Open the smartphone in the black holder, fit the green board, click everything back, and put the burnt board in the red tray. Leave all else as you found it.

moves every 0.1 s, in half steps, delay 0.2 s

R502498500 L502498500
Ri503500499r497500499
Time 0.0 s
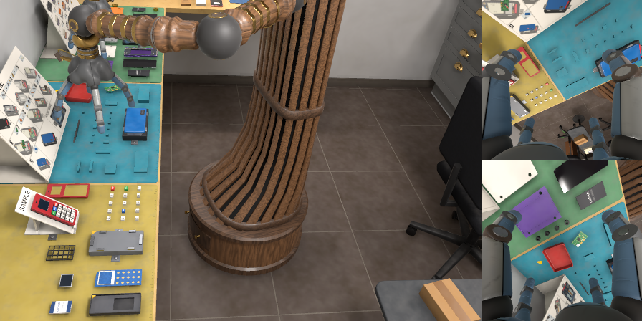C540 R374729698500600500536500407195t500390679i609500679m500609679r391500679e416665794 L402713562500600500464500593195t500610679i610500679m500390679r390500679e495624518

Ri513500494r487500494
Ri523500489r477500489
Ri526500486r474500486
Ri522500486r478500486
Ri515500488r485500488
Ri509500492r491500492
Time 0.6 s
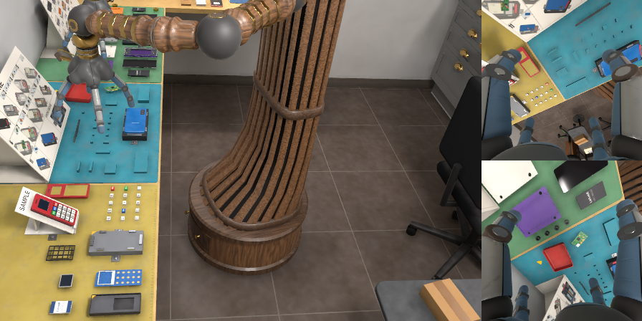C540 R374729698500600500536500407195t500390679i634500667m500609679r366500667e416665794 L402713562500600500464500593195t500610679i610500679m500390679r390500679e495624518

hold
Rt500501500
Rt500506500m500494500 L512500496
Rt500511500m500489500 L528500489
Rt500511500m500489500 L549502478
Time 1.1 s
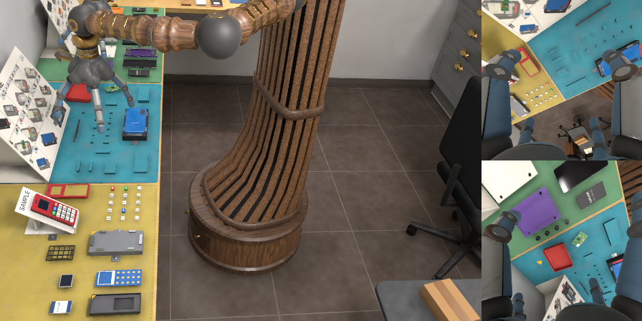C540 R374729698500600500536500407195t500391679i645500658m500609679r355500658e416665794 L402713562500600500464500593195t500610679i610500679m500390679r390500679e495624518

Rt500509500m500489500 L567504470
Rt500506500m500489500 L583506463
Rt500505500m500489500 L593506457
Rt500505500m500489500 L597506455
Rt500507500m500489500 L599508455
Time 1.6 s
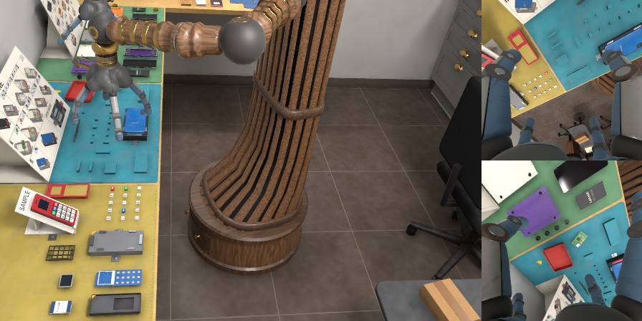C540 R374728698500600500536500407166t500406679i646500657m500591679r354500657e416665794 L419715555500600500464500593195t500610679i610500679m500390679r390500679e509623512

Rt500508500m500489500 L599508455
Rt500508500m500489500 L599506457
Rt500508500m500489500 L597506457
Rt500508500m500489500 L597506455
Rt500508500m500488500 L599506455
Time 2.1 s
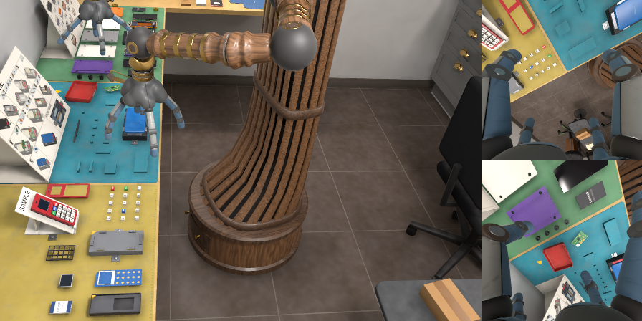C540 R374728698500600500536500407138t500417679i646500657m500575679r354500657e416665794 L445717542499600500464500593195t500610679i610500679m500390679r390500679e538621506

Rt500508500m500488500 L599508457
Rt500508500m500488500 L599508457e599500515
Rt500510500m500487500 L597506457e599502519
Rt500511500m500487500 L597506457
Rt500512500m500487500 L597506457
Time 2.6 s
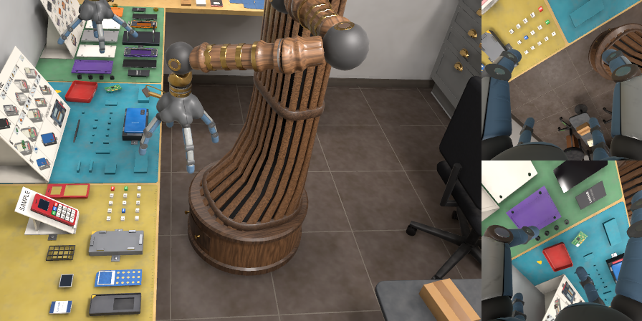C540 R374729698500600500536500407109t500430679i646500657m500558679r354500657e416665794 L472719530500600500464500593195t500610679i610500679m500390679r390500679e568620509

Rt500512500m500494500 L599508457
Rt500513500m500495500 L597506457
Rt500513500 L585506463
Rt500503499m500494499 L567504472
Rt500508497i497500503m500486495r503500503 L553502478
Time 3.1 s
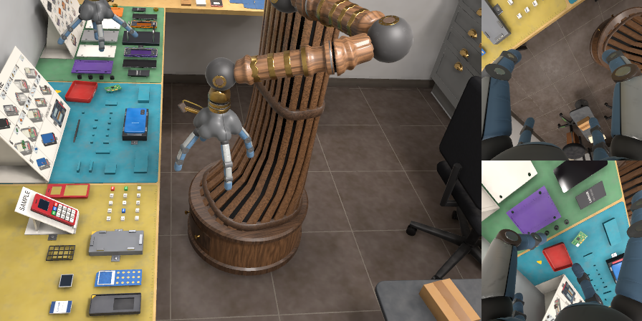C540 R374728698500600500536500407076t500449679i646500657m500545679r354500657e416665794 L499721518500600500464499593195t500610679i610500679m500390679r390500679e596618518

Rt500504500i501500500m500500499r499500500 L547502479e519456519
Rt500508499i498500502m500494498r502500502 L551504478e493402518
Rt500500501i501500500m500508502r499500500 L557502476e485380522
Rt500500501i501500499m500505502r499500499 L561500476e481394525
Ri501500499r499500499 L571502472e479406527
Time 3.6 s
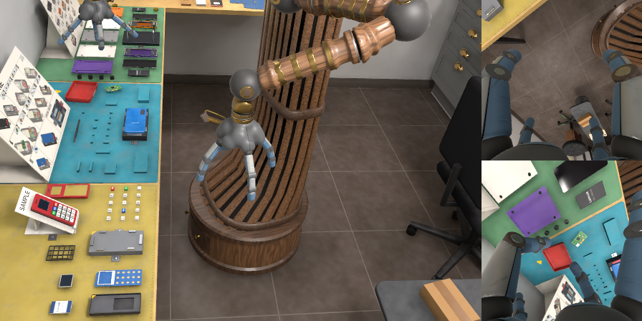C540 R374728698500600500536500407059t500459678i645500658m500537677r355500658e416665794 L514723511500600500464500593195t500610679i610500679m500390679r390500679e605607526

L587504461e479410531
Ri503500498r497500498 L597504457e481422531
L599504457e485440526
Ri502500498r498500498 L577502466e488462516
L538500485e492484504
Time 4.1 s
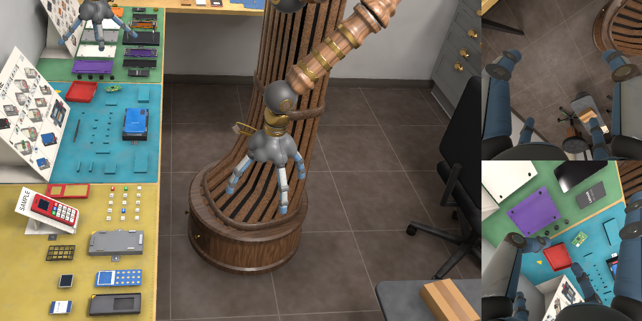C540 R374728698500600500536500407065t500458679i645500659m500542679r355500659e416665794 L536725501500600500464500593195t500610679i610500679m500390679r390500679e601581534

L510500500e492496498
hold
hold
hold
hold
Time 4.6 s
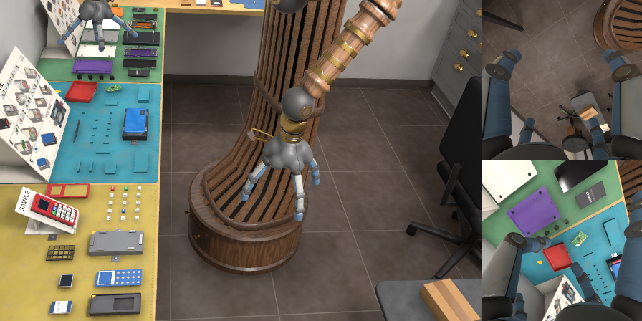C540 R374729698500600500536500407065t500458679i646500658m500542679r354500658e416665794 L543725497500600500464500593195t500610679i610500679m500390679r390500679e600576537

hold
hold
R502498504 L500496504
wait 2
R502500504
hold
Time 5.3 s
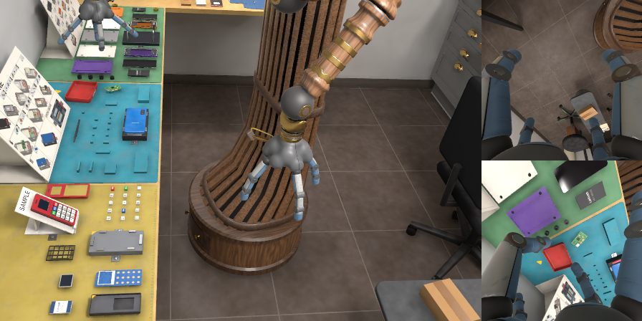C540 R374728698500600500536500407065t500458679i646500658m500542679r354500658e416665794 L543725497500600500464500593195t500610679i610500679m500390679r390500679e599575537

R502500502
R512506494
R539520479502500500500
R575538460504500500500
R608552443504500500500
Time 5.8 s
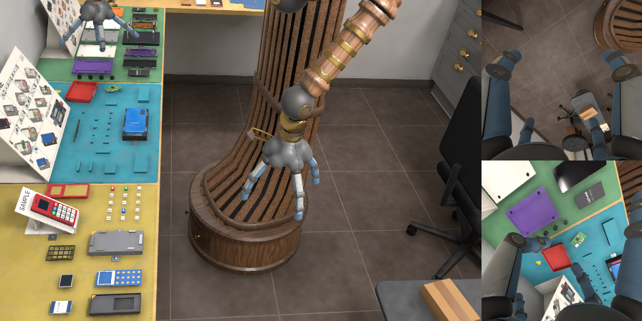C540 R375729698500600500536500407065t500458679i646500658m500542679r354500658e416666794 L543725498500600500464500593195t500610679i610500679m500390679r390500679e599576537

R632554434
R648550433
R648540441498498500500
R633526454496498500500e503544460 L502498504
R603516469496500498500e501530470
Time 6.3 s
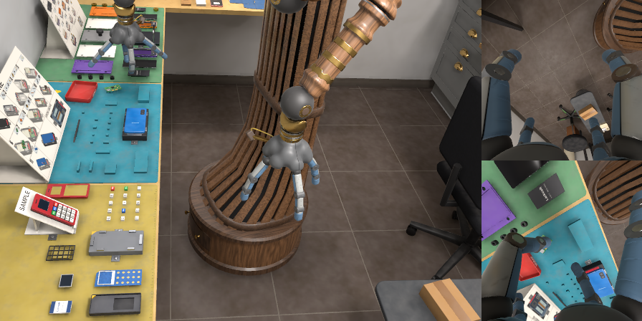C540 R405742682500600503536503407065t500458679i646500658m500542679r354500658e416679784 L543725497500600500464500593195t500610679i610500679m500390679r390500679e599575537

R564508484
R526502495498500498500
R504500502
hold
hold
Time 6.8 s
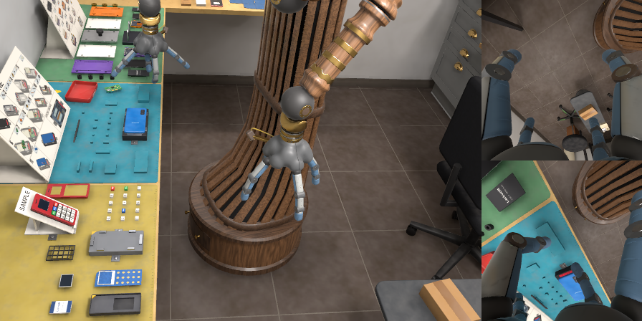C540 R429746674499600500536501407065t500458679i646500658m500542679r354500658e416687777 L543725498500600500464500593195t500610679i610500679m500390679r390500679e599575537

hold
B502504498
B505512494
B510521489
B514530485
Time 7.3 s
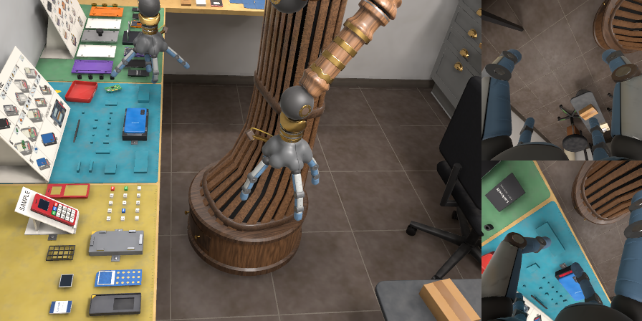C540 R429746674500600500536500407065t500458679i646500658m500542679r354500658e417687777 L543724497500600500464500593195t500610679i610500679m500390679r390500679e599575536

B518538481
B521545477
B523550474
B525553472
B526556471
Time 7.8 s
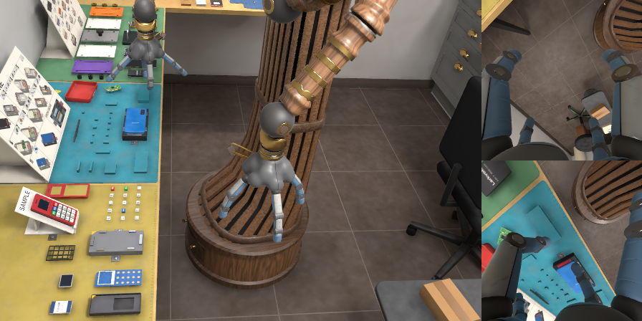C540 R426746660500600500529500404065t500458679i646500658m500542679r354500658e421687765 L527725475500600500471500596195t500610679i610500679m500390679r390500679e588576513

B527557470
B527557470
B526555472
B524551474
B522546476
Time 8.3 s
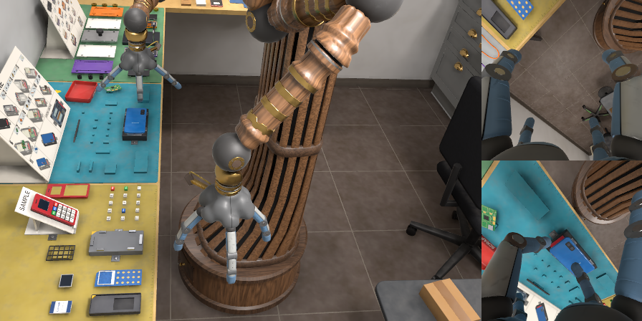C540 R421746639500600500518500402065t500458679i646500658m500542679r354500658e428687745 L501725444500600500482500598195t500610679i610500679m500390679r390500679e566575476

B519541478
B516534482
B512525487
B507517492
B503508496
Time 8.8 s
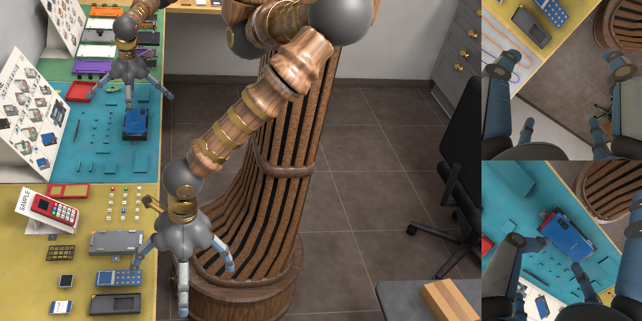C540 R416746624500600500510500401065t500458679i646500658m500542679r354500658e432687728 L479725423500600500490500600195t500610679i610500679m500390679r390500679e545575448

hold
hold
hold
hold
hold
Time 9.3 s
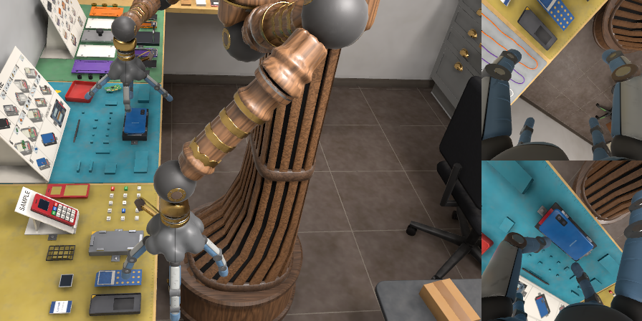C540 R416746623500600500509500400065t500458679i646500658m500542679r354500658e433687725 L477724421500600500491500600195t500610679i610500679m500390679r390500679e541575443

hold
hold
hold
hold
R502500504500508500500e490482504
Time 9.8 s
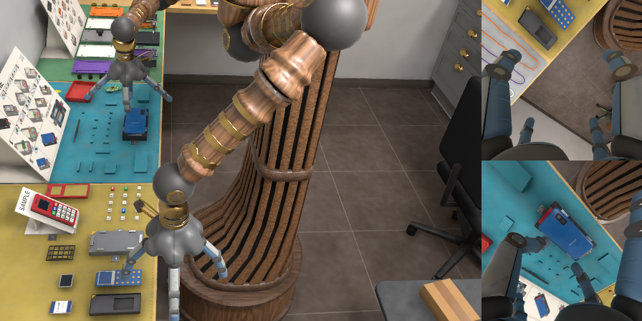C540 R415746622500600500509500400065t500458679i646500658m500542679r354500658e432687725 L477725420500600500491500600195t500610679i610500679m500390679r390500679e541575443

R502500506500518500500e484470508
R504498510500526500500
R504498512500532498500
R504498514498536498500
R504500516500538500500e510496512
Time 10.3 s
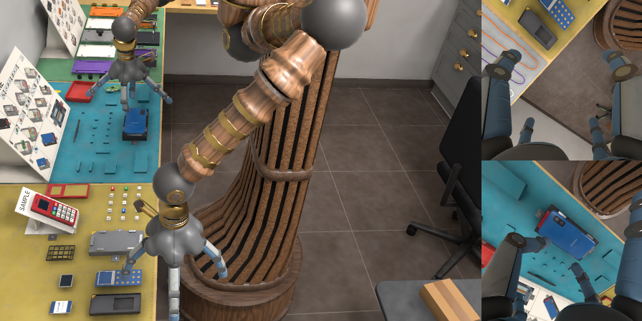C540 R416746623500600500497500400065t500458679i646500658m500542679r354500658e431684726 L477725421500600500491500600195t500610679i610500679m500390679r390500679e541575443

R507500518500536500500e498474516
R505500518500536500500e508490516
R505500520500536498500e522512513
R507500522500536498500
R509502524498536500500
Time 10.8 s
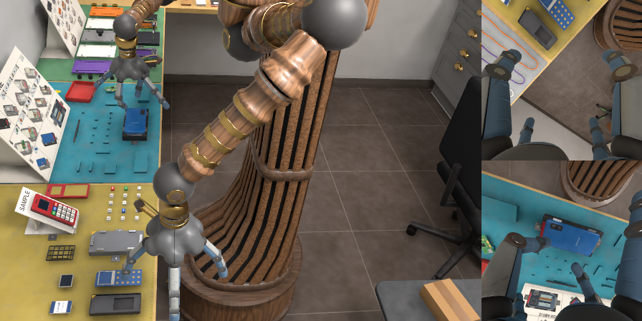C540 R417746627501600500462500407065t500458679i646500658m500542679r354500658e435684730 L477725421500600500491500600195t500610679i610500679m500390679r390500679e541575443

R509502524498536500500e534516515
R507504524500536500500e515488520
R507506522500536500500e509480520
R505508520500536500500e520500513
R504510516500536498500
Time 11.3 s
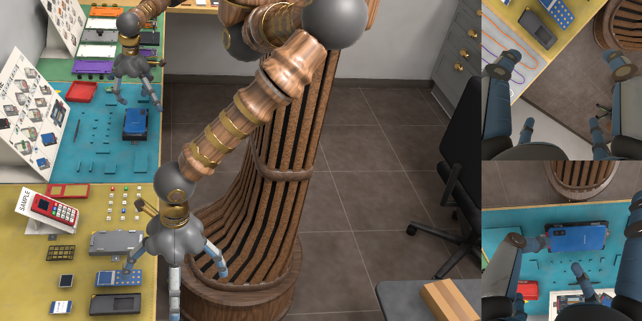C540 R418747634501600499430500429065t500458679i646500658m500542679r354500658e443687734 L477725421500600500491500600195t500610679i610500679m500390679r390500679e541575443

R506510514498536498500
R504510512498536500500
R504510510500536500500
R502512508500536500500e520522495
R502510504500536500500e502496504
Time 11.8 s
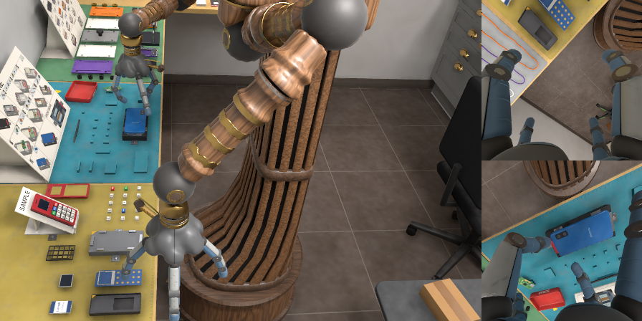C540 R419750637501600497409500458065t500458679i646500658m500542679r354500658e451691737 L477725421500600500491500600195t500610679i610500679m500390679r390500679e541575443

R502508504500536500500e496488506
R502506504500528500500
R502504502498520500500
hold
hold
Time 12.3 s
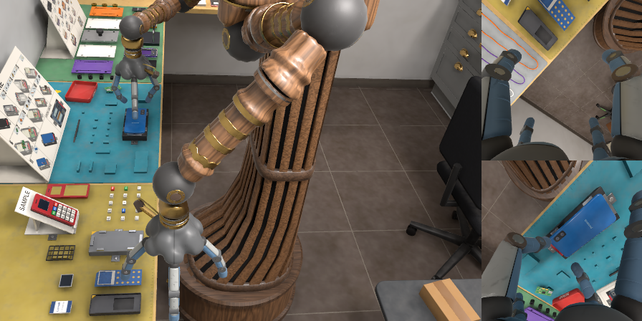C540 R419753638501600497401500488065t500458679i646500658m500542679r354500658e454693737 L477725421500600500491500600195t500610679i610500679m500390679r390500679e541575443

R502500502500500502500
hold
R502500502500500500500
hold
hold
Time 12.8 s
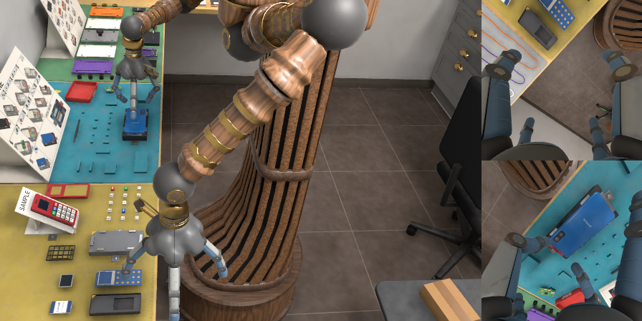C540 R419753638500600497400500490065t500458679i646500658m500542679r354500658e456694737 L477725421500600500491500600195t500610679i610500679m500390679r390500679e541575443

R502510502
R500520500
R500528500
R500532500
R502528502
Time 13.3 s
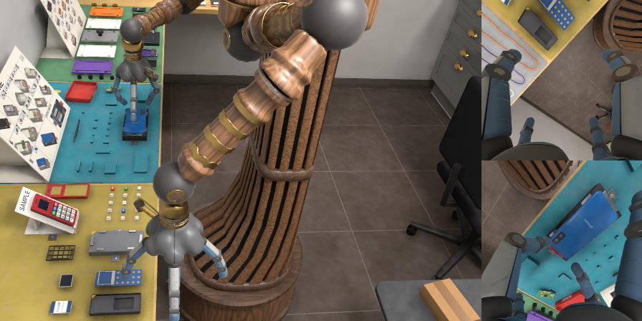C540 R419755638500600497400500490065t500458679i646500658m500542679r354500658e456695737 L477725421500600500491500600195t500610679i610500679m500390679r390500679e541575443

R502518502
R502510502
hold
hold
Rt500504500m500497500
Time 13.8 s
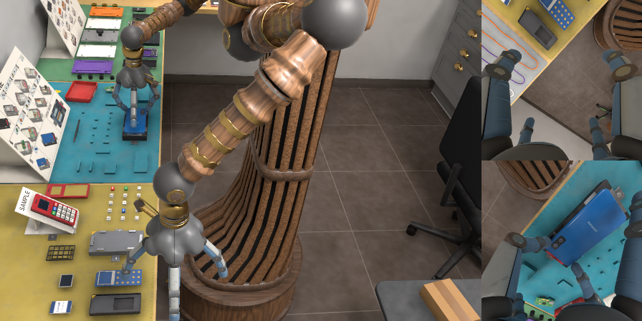C540 R419762637500600497400500490065t500458679i646500658m500542679r354500658e458696736 L477725421500600500491500600195t500610679i610500679m500390679r390500679e541575443

Rt500506500m500491500
Rt500501500m500493500
Rt500508497i498500502m500489496r502500502
Rt500510497i494500505m500487495r506500505
Rt500510497i493500506m500487495r507500506
Rt500509497i493500506m500486495r507500506
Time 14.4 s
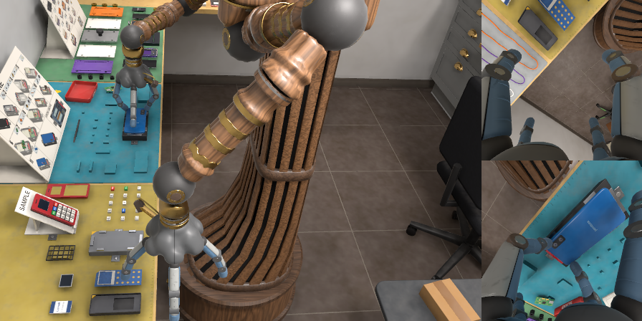C540 R419761637500600497400500490056t500463678i645500658m500538679r355500658e458696736 L477725421500600500491500600195t500610679i610500679m500390679r390500679e541575443

Rt500509496i492500506m500485494r508500506
Rt500510496i494500504m500484494r506500504
R502500502t500511496i497500502m500482493r503500502
R502498502t500512495i495500503m500481492r505500503
R502496502t500513495i493500504m500480492r507500504
Rt500513494i493500505m500479491r507500505
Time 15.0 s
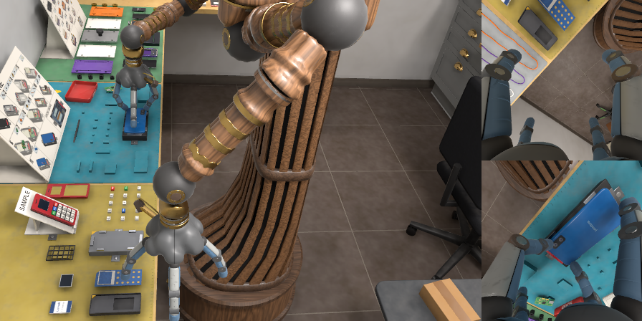C540 R419761637500600497400500490055t500464679i634500667m500539679r366500667e458696736 L477725421500600500491500600195t500610679i610500679m500390679r390500679e541575443

R504494502t500514494i493500504m500478490r507500504
Rt500515493i493500504m500477489r507500504
Rt500516493i496500502m500475489r504500502
Ri495500502r505500502
Ri495500502r505500502
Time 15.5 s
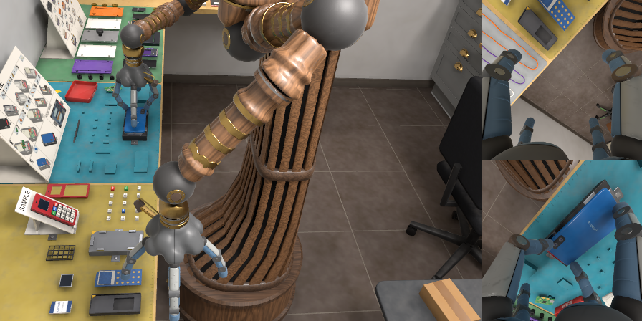C540 R419761637500600497400500490055t500464679i624500673m500539679r376500673e458696736 L477725421500600500491500600195t500610679i610500679m500390679r390500679e541575443

hold
Ri496500502m500474488r504500502
R502496502
R502490502
R502482502
R502476502
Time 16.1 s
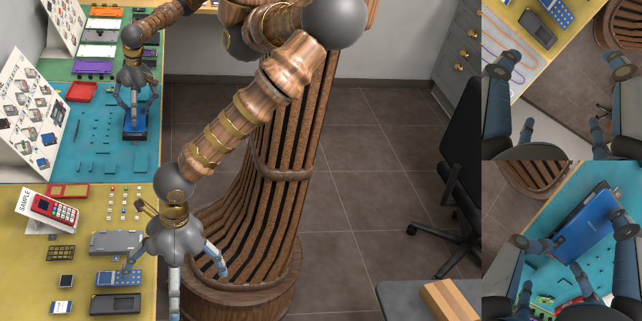C540 R419760637500600497400500490055t500464679i617500677m500539679r383500677e458696736 L477725421500600500491500600195t500610679i610500679m500390679r390500679e541575443

R500472502
R500472502
R502482500
hold
hold
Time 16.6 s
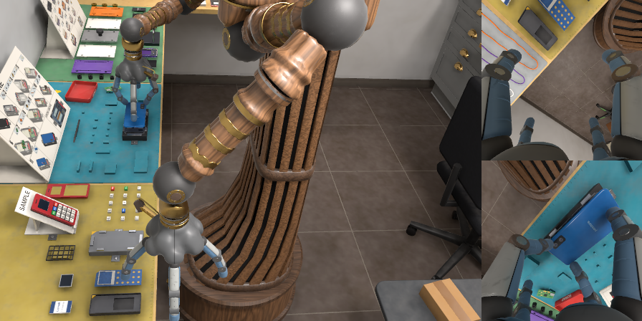C540 R419754637500600497400500490055t500464679i616500677m500539679r384500677e456695737 L477725421500600500491500600195t500610679i610500679m500390679r390500679e541575443

hold
R503500518
R503500538
R504498558500500500500
R502498574
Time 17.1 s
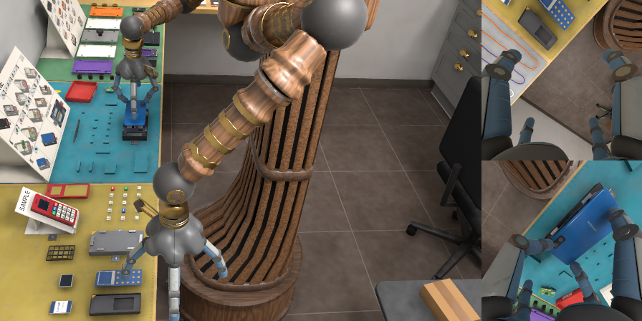C540 R419753640500600497400500490055t500464679i616500677m500539679r384500677e457694737 L477725421500600500491500600195t500610679i610500679m500390679r390500679e541575443

R505500588e562454554
R505500600502500500500e570448556
R503498604
R505498604
R505500604
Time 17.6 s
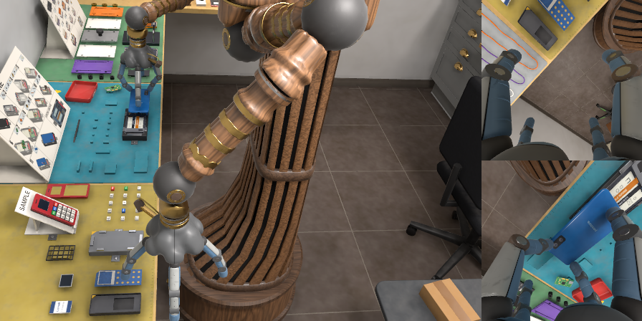C540 R420753662500600498400500490055t500464679i616500677m500539679r384500677e473684751 L477725421500600500491500600195t500610679i610500679m500390679r390500679e541576443

R505504600502500498500
R505516590
R504530576502502500500
R503540548
R501540524502500502500
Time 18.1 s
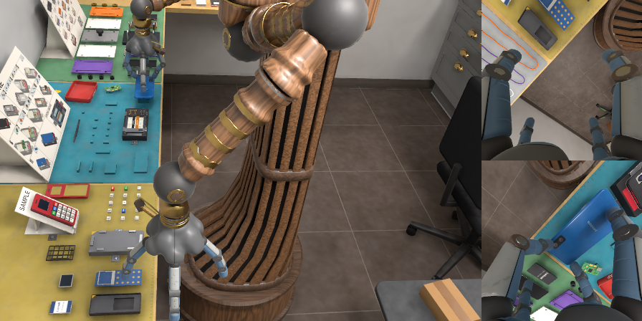C540 R420756688501600498400501490055t500464679i616500677m500539679r384500677e494673760 L477725421500600500491500600195t500610679i610500679m500390679r390500679e541576443

R500534508
R502522502
R502514500
R502508500
R502506500
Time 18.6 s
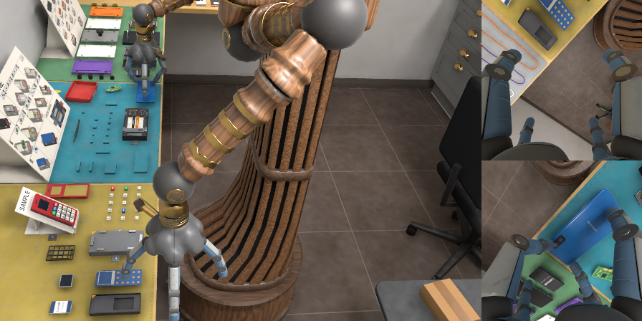C540 R420765693500600499400500490055t500464679i616500677m500539679r384500677e499674759 L477725421500600500491500600195t500610679i610500679m500390679r390500679e541576443

hold
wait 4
R500500500
hold
hold
R502500500
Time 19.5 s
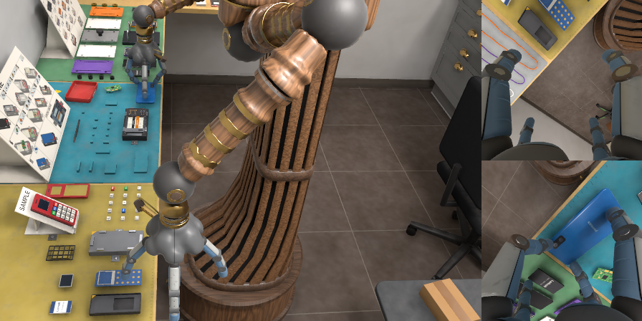C540 R420766693500600499400500491055t500464679i616500677m500539679r384500677e499675759 L477725421500600500491500600195t500610679i610500679m500390679r390500679e541576443

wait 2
Rt500511495i508500496m500481492r492500496
Rt500501499i517500491m500494497r483500491
Rt500494500i522500487m500503499r473500483
Rt500493500i520500487m500505500r477500484
Rt500494500i515500489r486500489
Rt500498500i509500492
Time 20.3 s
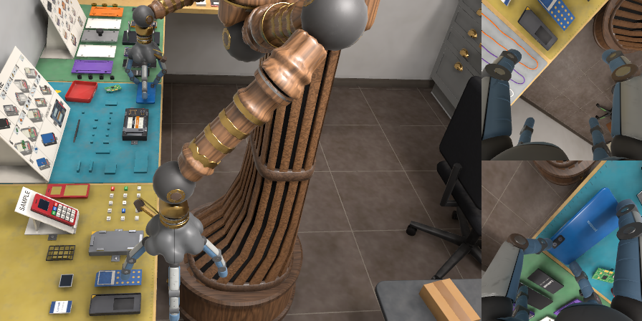C540 R420766693500600499400500491056t500462679i631500669m500538678r368500669e498675759 L477725421500600500491500600195t500610679i610500679m500390679r390500679e541576443

Rm500501500
Ri503500497r499500499
Ri503500497
Ri503500497
R502496502i503500497
R502492500i503500497
R502484500i503500497
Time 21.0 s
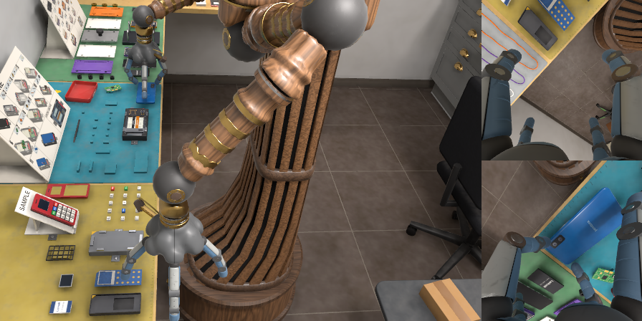C540 R420766693500600499400500491066t500457679i642500661m500543679r354500658e498675759 L477725421500600500491500600195t500610679i610500679m500390679r390500679e541576443

R502478502i503500497
R502470502i503500497e494478508
R502466500i503500497e494478508
R500476500
hold
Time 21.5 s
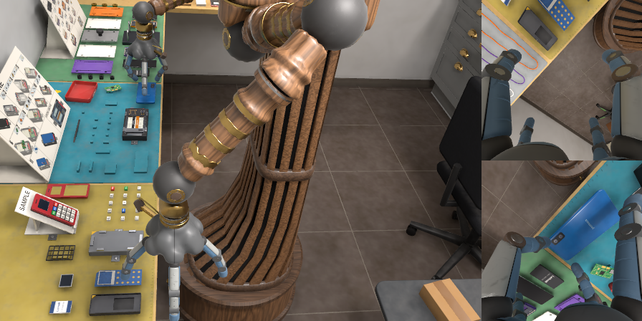C540 R420762693500600499400500491066t500457679i639500664m500543679r354500658e498672760 L477725421500600500491500600195t500610679i610500679m500390679r390500679e541576443

R502500502
Ri506500495
hold
hold
R502492498500492500500t500505500i508500493m500495500
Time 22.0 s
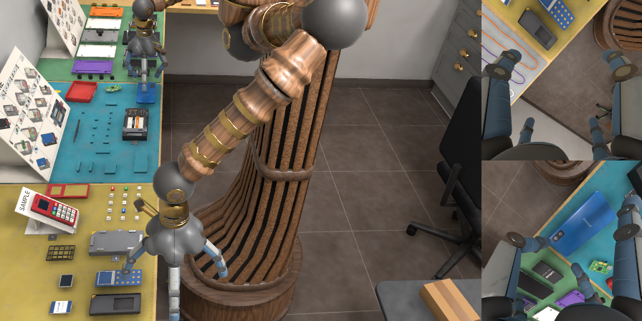C540 R420758693500600499400500491066t500457679i638500665m500543679r354500658e498671761 L477725421500600500491500600195t500610679i610500679m500390679r390500679e541576443

R500486494500482500500t500510500m500489500
R500482486500472500500t500511500m500488500
R499482476500466500500t500501500i503500497m500497499
R497486464500464500500t500508497i500500499m500488495r504500503
R495490456500464500500t500504500i502500498m500497500r499500500
